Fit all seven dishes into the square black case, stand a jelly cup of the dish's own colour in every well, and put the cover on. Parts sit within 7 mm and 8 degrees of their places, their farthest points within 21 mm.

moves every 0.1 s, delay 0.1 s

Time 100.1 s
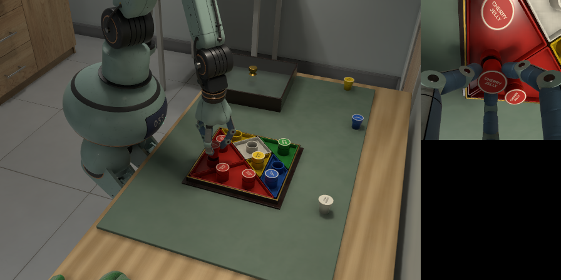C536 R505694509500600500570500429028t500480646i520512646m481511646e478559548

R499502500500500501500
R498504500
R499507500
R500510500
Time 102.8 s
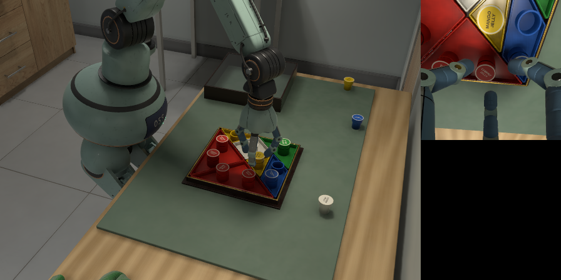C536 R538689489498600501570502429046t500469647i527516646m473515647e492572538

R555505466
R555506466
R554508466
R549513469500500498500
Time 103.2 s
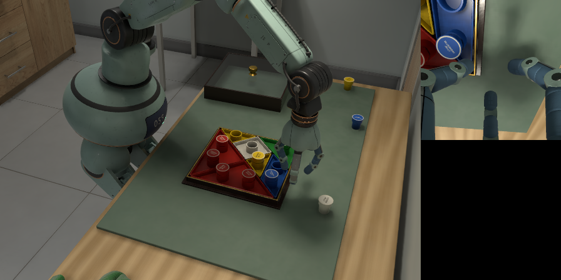C536 R562691474498600501570502429046t500469647i527516646m473515647e505593528

R543517473
R528519482
R514517492
R504509497
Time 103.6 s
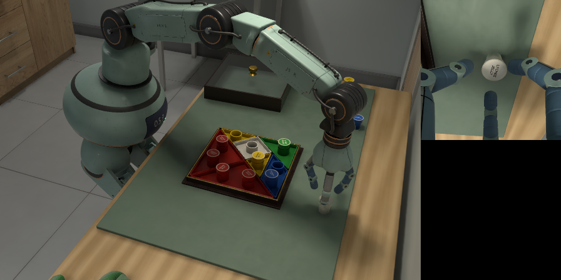C536 R575698466499600502570502429046t500469647i527516646m473515647e512616522

R501503499
hold
hold
R500506500t500506500i496498500m505498500
R500511500
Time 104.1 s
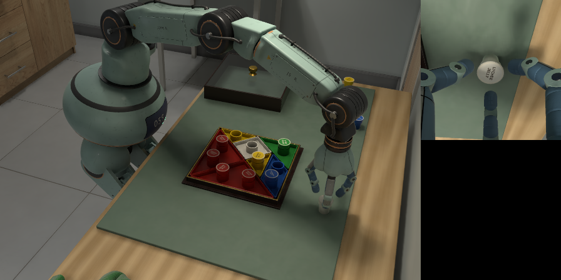C536 R575699466500600501570501429046t500469647i527516646m473515647e512617521

R500512500t500506500i496498500m505497500
R500510500t500506500i496498500m505497500
R500506500t500506500i496498500m505497500
Rt500506500i496498500m505497500
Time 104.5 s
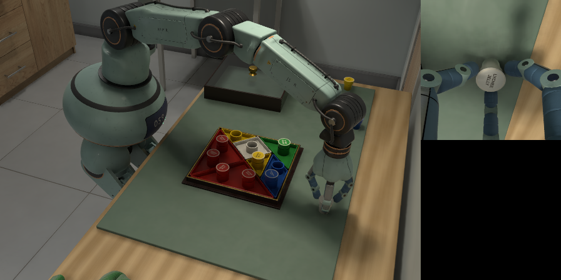C536 R575704466500600501570501429033t500477647i522513647m479512647e512619521

Rt500501500i496497500m501499500
Rt500502499i499499500m503498499
Rt500506498i495497498m507496497
Rt500508497i493496497m509495496
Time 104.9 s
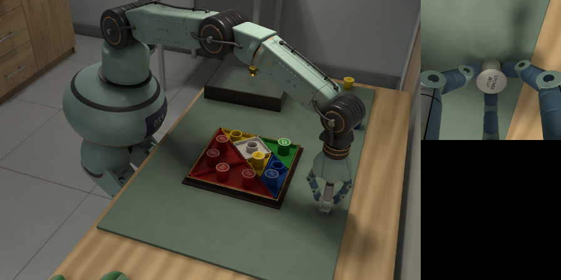C536 R575704466500600501570501429029t500479647i520512647m481511647e512619521

R500499500t500506497i494497497m507496496
R499494501t500505498m507495497
R497488504
R490481514
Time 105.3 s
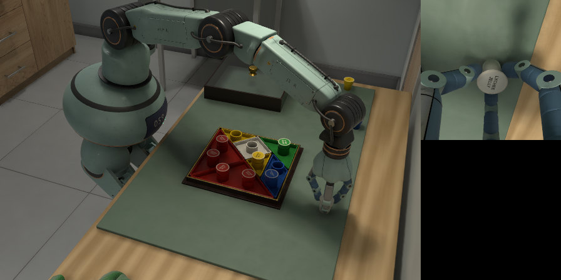C536 R575702467500600501570501429028t500480647i520512646m481511647e512616522

R482478526
R474478537
R469483544t500506497i494496497m508495496
R465487549t500507497i493496497m509495496
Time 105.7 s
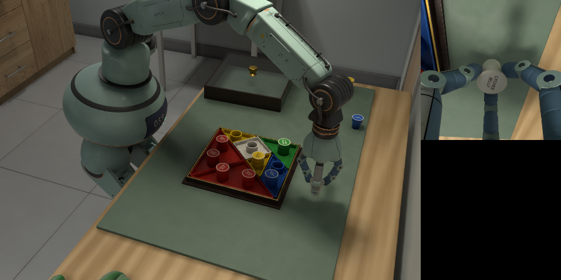C536 R564693481501600500570500429028t500479647i520512646m481511647e505590532

R465490550i493495497
R465491550
R465492549m509494496
R465495549i492496497
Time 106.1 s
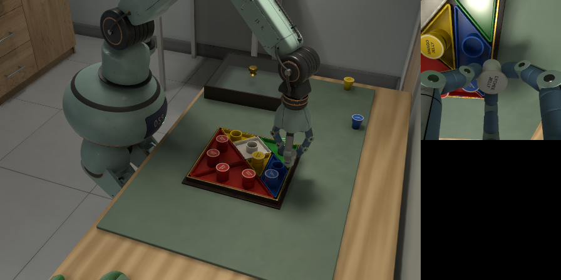C536 R549689503501600500570500429027t500480647i520511646m481511647e496571545

R465498549
R468505544
R474512538
R484515524
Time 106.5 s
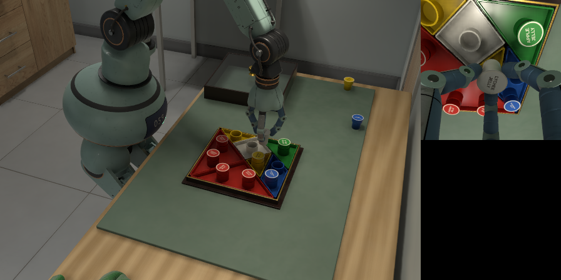C536 R536690520500600500570500429027t500480647i520512646m481511647e488562554

R493514510
R498509502t500506498i494496498m507495497
Rt500505498i495497498m506496497
hold
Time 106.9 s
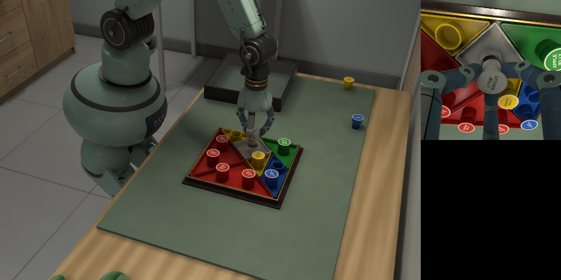C536 R533694524500600501570501429027t500480647i520512646m481511647e489562554

hold
R499502500
R499505501
R499508501
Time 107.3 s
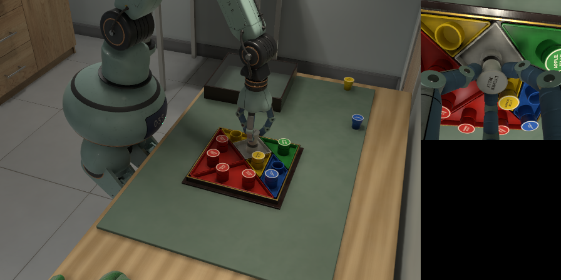C536 R533696525500600501570501429028t500480647i520512646m481511647e490563553

R500510500
R500511500
R500511500
R500509500
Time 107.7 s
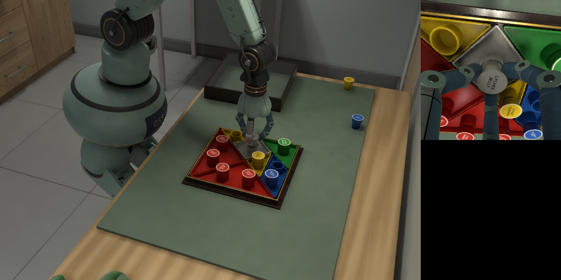C536 R532700525500600501570501429028t500480647i520512646m481511647e492565552

R500506500
R500503500
hold
hold
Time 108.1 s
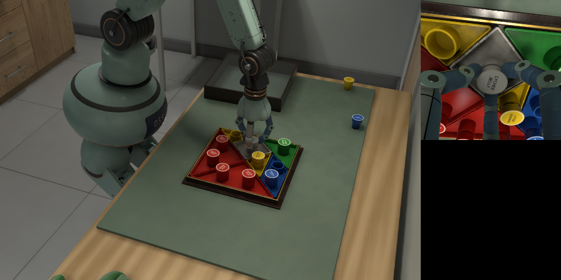C536 R532701525500600501570501429028t500480647i520512646m481511647e493566551

Rt500504498i496498498m504496498
R500499500t500501500i499499500m501499500
R500498500t500499500i501500500m499501500
R500498500t500497500i503502500m498502500
R500494500t500495500i504503500m496503500
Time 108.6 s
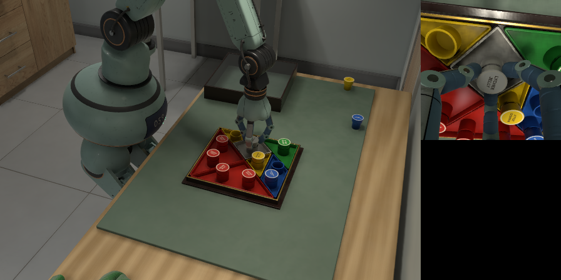C536 R532701525500600501570501429030t500478647i521512647m480512647e493566551

R501488500t500490500i508504500m493504500
R503479501t500492500i506503500
R508474503t500495500i502501500m496502500
R523476509t500499500
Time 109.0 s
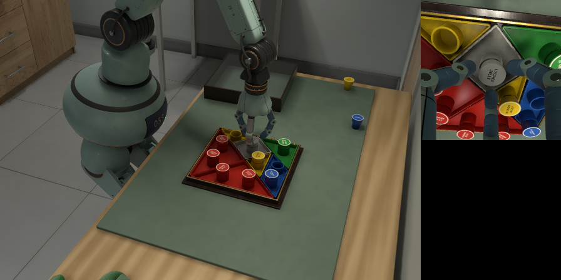C536 R534693525500600501570501429047t500469647i528516646m473516647e489562555

R540484516
R551493520
R556498521
R556501522
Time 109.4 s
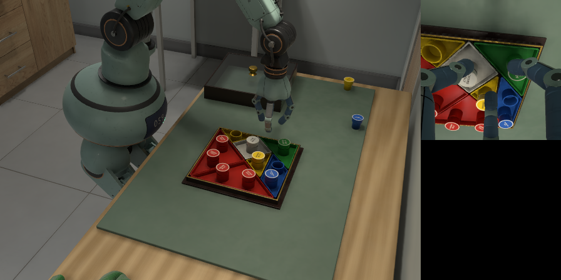C536 R551688532499600501570501429046t500469647i527515646m473516647e497566558

R557503523
R556504522
R557503522
R556503522
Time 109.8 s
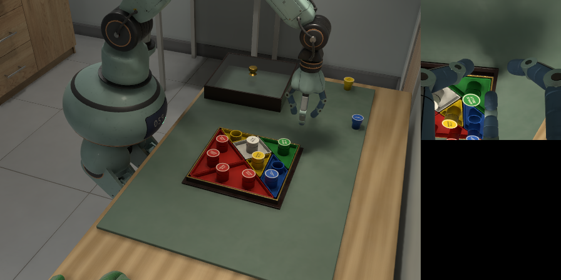C536 R579690543499600501570501429046t500469647i527515646m473516647e510577561

R557504522
R557505522
R555507521
R550512519
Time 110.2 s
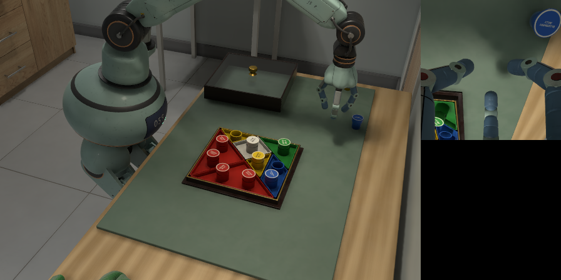C536 R600691552498600501570502429046t500469647i527515646m473516647e524596565

R543516517
R527517510
R513515504
R504508500
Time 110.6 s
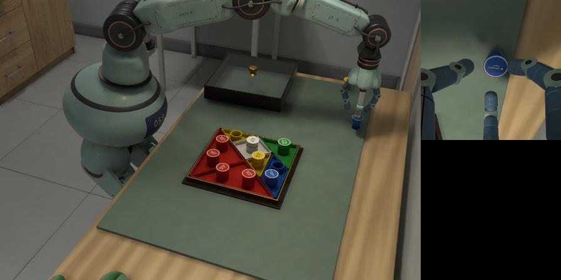C536 R615698558498600501570502429046t500469647i527515646m473516647e532615567

hold
hold
hold
R500505500t500506500i496498500m505497500
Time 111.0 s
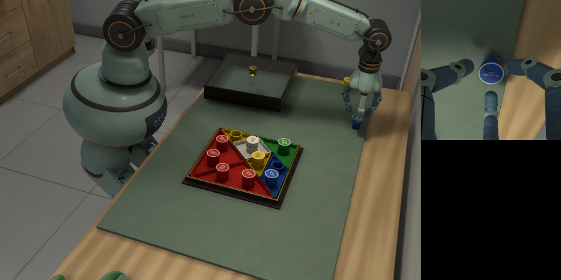C536 R616699558499600501571501429046t500469647i527515646m473516647e532616567

R501511500
R501512500t500506500i496498500m505497500
R500509500t500506500i496498500m505497500
R499505500t500506499i496498500m505497499
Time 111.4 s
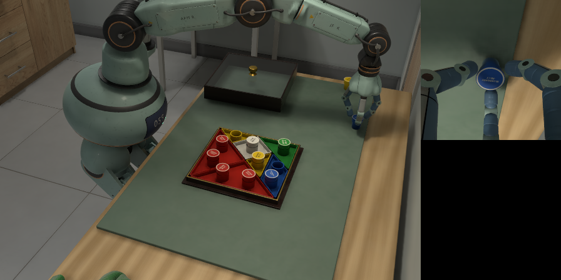C536 R616703558499600501571501429036t500475647i523513646m478513647e533618567

R500502500t500506499i496497500m505497499
Rt500501500i496497500m501499500
Rt500502499i497498499m503498499
Rt500506498i494496497m508495497
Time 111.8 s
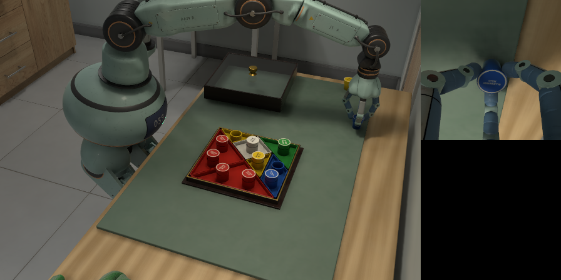C536 R616704558499600501571501429030t500478647i520512647m480512647e533618567

Rt500507497
R500499500t500505498i495497498m506496497
R498494499
R495488496499501500500
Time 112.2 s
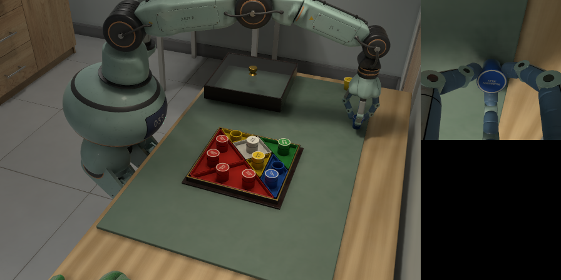C536 R616704558499600501571501429028t500479647i520511646m481511647e533617567

R485483487499505500500
R474480478500508500500
R463482469500511500500
R457486464500513500500t500505498i494497497m506496497
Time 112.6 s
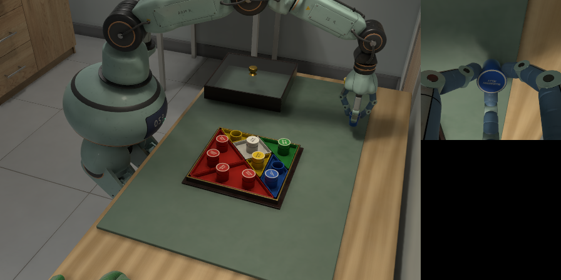C536 R608696551500600500564500423028t500479647i520511647m481511646e526600563

R455490463500513500500t500506498i493496497m507495497
R453493462500514500500t500507497m508495496
R453494462500514501500i493496497
R454493462500514501500
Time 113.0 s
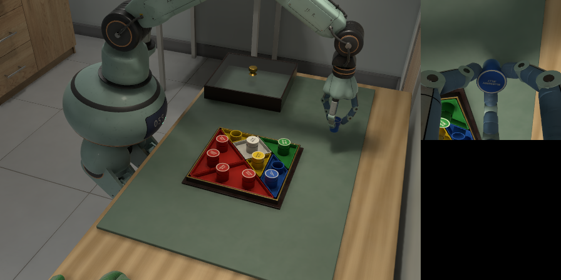C536 R585692532500600500544500410027t500479646i520511646m481511646e514584555

R454493462500514501500m508495497
R454494462500513501500
R454495462500513501500
R455497462500514501500
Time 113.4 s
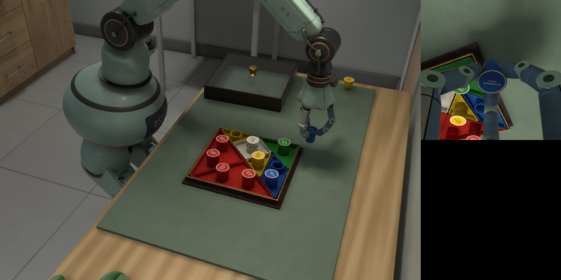C536 R568690517500600500528500404027t500479646i519512646m481511646e504575549

R458502465500513500500
R463508470500511500500
R476512480500507501500
R489513491500503501500
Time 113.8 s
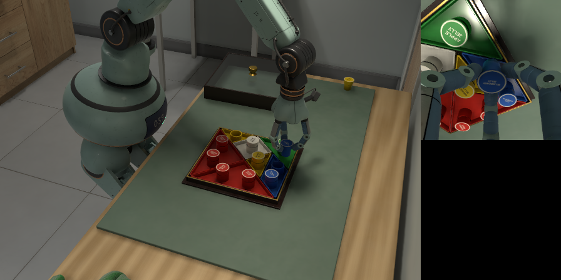C536 R550692503500600501509501400027t500479646i519512646m481511647e498573543

R497509497
R499503499499500500500
hold
hold
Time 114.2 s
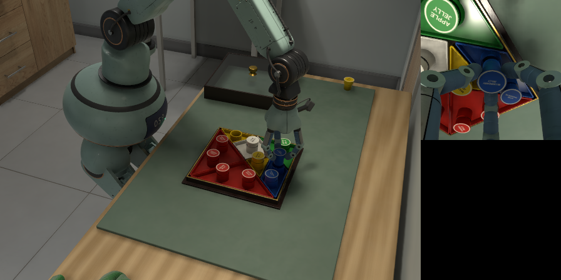C536 R549694502500600500508500400027t500479646i519512646m481511647e498574542

R500501501499500500500
R499503501
R499507501
R500510500
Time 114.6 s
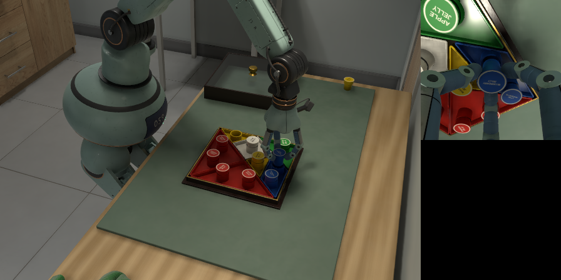C536 R549696502500600499508499400027t500479646i519512646m481511647e498574542

R500512500
R500511500
R500509500
R500506500
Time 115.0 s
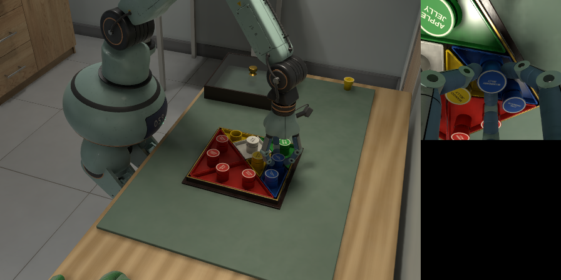C536 R549701502500600499508499400027t500479646i519512646m481511647e500577541

R500503500
R500501500
hold
hold
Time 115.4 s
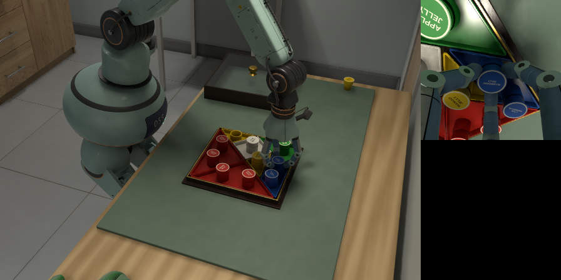C536 R549701502500600499508499400027t500480646i519512646m481511647e501577541

R500499500t500504498i494496497m506496497
Rt500501499i498499499m502499499
R500499500t500499500i501501500m499501500
R500498500t500497500i503502500m497502500
R500493500t500495500i504503500m496502500
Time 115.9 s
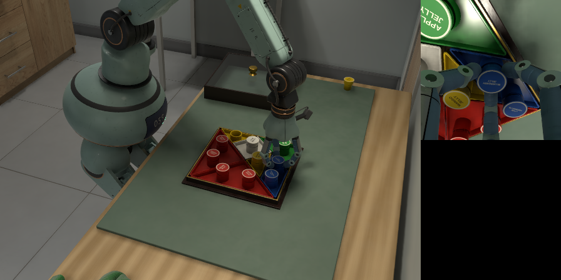C536 R549701502500600499508499400031t500478646i521513646m479512647e500577541

R500487501t500491500i507504500m493504500
R502479504i506503500m495503500
R507473510500501500500t500496500i503501500
R517477525500502499500
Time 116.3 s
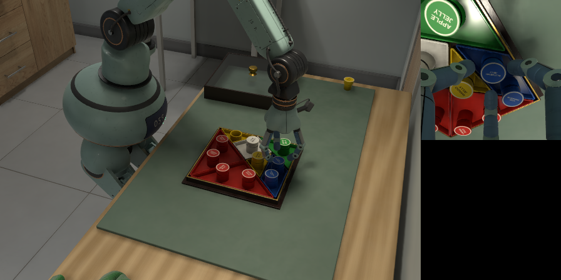C536 R550692504500600499508499400046t500469646i527516646m474515647e498572544

R526484540500503499500
R532492549501504499500
R534498553501505498500
R535501554501505498500
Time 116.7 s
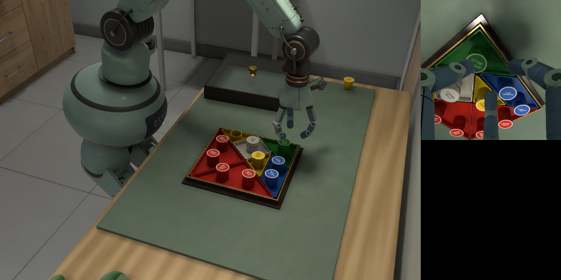C536 R563688524502600500502499400046t500469646i527516646m473516647e501570554

R535501553501505498500
R535502554501505498500
R534502552501504497500
R534502553501504497500
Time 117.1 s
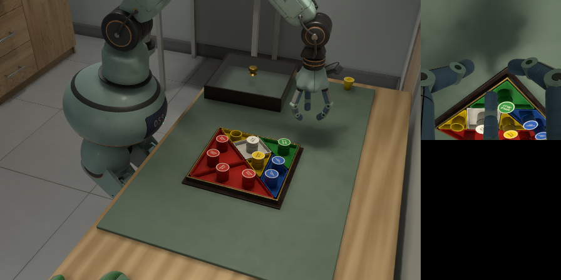C536 R578689547504600500495500400046t500469646i527516646m473516647e507573563

R534501553502505498500
R534502553502505498500
R535502553501504498500
R535501553501504498500
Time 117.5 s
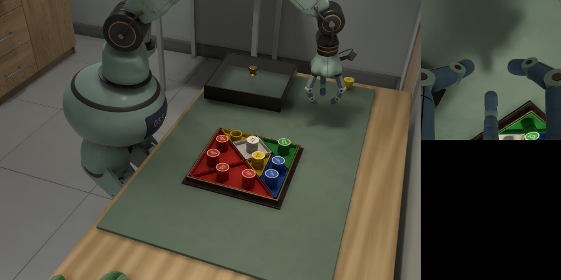C536 R592690570507600501488502401046t500469646i527516646m473516647e515580572

R534501553502505497500
R534502553502505497500
R534502552501504498500
R534503552501504498500
